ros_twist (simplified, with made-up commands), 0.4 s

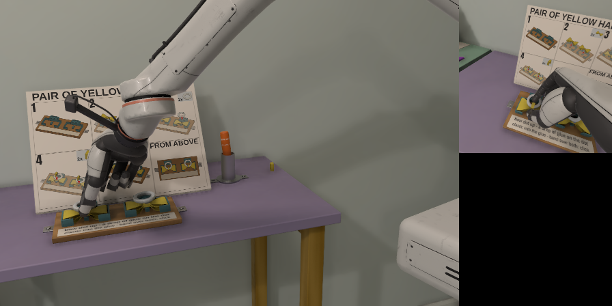R 701 479 48, 11 42 -90, 96 -28 -1, 10, tips 22 43 177, 22 88 177, 8 62 105, -14 57 93, -30 56 84. Base. Camera -152 652 393, 82 -50 -29, -53 -85 -3

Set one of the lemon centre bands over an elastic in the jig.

twist: {linear: {x: 0.003, y: 0.000, z: 0.042}, angular: {x: -0.17, y: 0.04, z: -0.02}}
gripper: {position: 0.014}
thumb: {thumb_x: 0.000, thumb_y: 0.000, thumb_z: 0.000}
index: {index_x: 0.002, index_y: -0.007, index_z: 0.002}
middle: {middle_x: 0.000, middle_y: 0.000, middle_z: 0.000}
ring: {ring_x: 0.000, ring_y: 0.000, ring_z: 0.000}
little: {little_x: 0.000, little_y: 0.000, little_z: 0.000}
cmd_vel: {linear: {x: 0.001, y: 0.000}, angular: {z: -0.001}}
